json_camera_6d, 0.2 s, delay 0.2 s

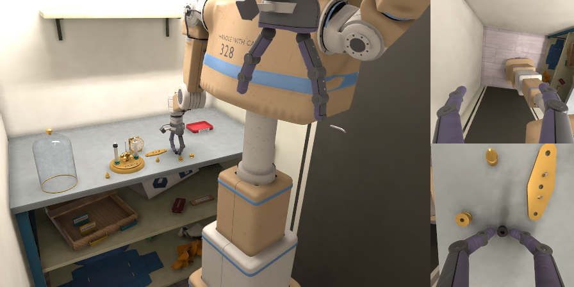R -183 34 1533, -3 90 42, -62 -35 70, 25, tips 0 -21 146, 0 21 146. L 93 -70 481, -3 90 43, -64 -35 68, 126, tips 0 75 146, 0 -74 147. Base. Camera 1507, 4 -90 -43
{"right": {"position": [-0.183, 0.034, 1.533], "rotation": [-0.781, 0.240, -0.576, -0.624, -0.351, 0.698], "gripper": 0.025, "thumb": [0.000, -0.021, 0.146], "index": [0.000, 0.021, 0.146]}, "left": {"position": [0.093, -0.070, 0.481], "rotation": [-0.764, 0.252, -0.594, -0.644, -0.347, 0.682], "gripper": 0.126, "thumb": [0.000, 0.075, 0.146], "index": [0.000, -0.074, 0.147]}, "base": [0.000, 0.000, 0.000]}

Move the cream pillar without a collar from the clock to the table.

{"right": {"position": [-0.195, -0.008, 1.505], "rotation": [-0.781, 0.240, -0.576, -0.624, -0.351, 0.698], "gripper": 0.026, "thumb": [0.000, -0.022, 0.146], "index": [0.000, 0.021, 0.146]}, "left": {"position": [0.093, -0.070, 0.481], "rotation": [-0.764, 0.251, -0.594, -0.644, -0.347, 0.682], "gripper": 0.126, "thumb": [0.000, 0.075, 0.146], "index": [0.000, -0.074, 0.147]}, "base": [0.000, 0.000, 0.000]}
